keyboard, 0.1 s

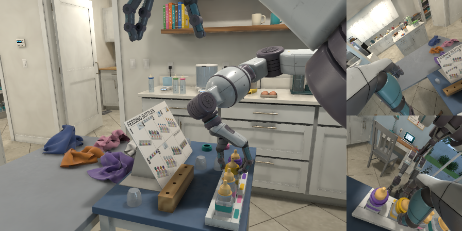R 210 429 899, 0 100 1, 90 1 -44, 47, tips 20 23 153, 30 90 154, 6 90 154. L -13 -32 602, 0 100 0, 96 0 -29, 119, tips 22 14 152, 30 -130 154, 6 -130 154. Base. Camera 535, 0 25 97, 100 2 0

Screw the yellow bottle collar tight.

R> s1 e11 x15
